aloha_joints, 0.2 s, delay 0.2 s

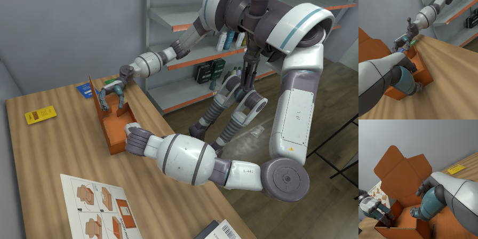R joints 13 38 -9 102 114 -28 -9, 624 -215 859, 18 93 -31, 97 -13 18, 43, tips 27 28 153, 30 91 154, 7 92 154. L joints 75 40 -76 97 97 -53 -54, 611 13 821, -1 -12 -99, 10 99 -12, 6, tips 22 -49 152, 30 -76 154, 6 -76 153. Torso joints 503. Base. Camera 804 499 1562, -46 -51 -73, -83 54 14
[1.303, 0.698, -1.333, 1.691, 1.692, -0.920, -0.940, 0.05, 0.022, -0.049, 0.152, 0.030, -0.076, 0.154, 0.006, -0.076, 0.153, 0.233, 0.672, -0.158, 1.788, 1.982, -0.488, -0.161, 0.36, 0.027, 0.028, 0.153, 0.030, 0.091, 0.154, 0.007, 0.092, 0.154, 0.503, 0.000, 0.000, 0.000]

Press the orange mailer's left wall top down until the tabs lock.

[1.360, 0.666, -1.391, 1.702, 1.570, -0.971, -0.807, 0.00, 0.022, -0.052, 0.152, 0.030, -0.074, 0.153, 0.006, -0.074, 0.152, 0.233, 0.663, -0.156, 1.780, 1.986, -0.495, -0.171, 0.39, 0.021, 0.025, 0.153, 0.030, 0.091, 0.154, 0.006, 0.092, 0.154, 0.502, 0.000, 0.000, 0.000]
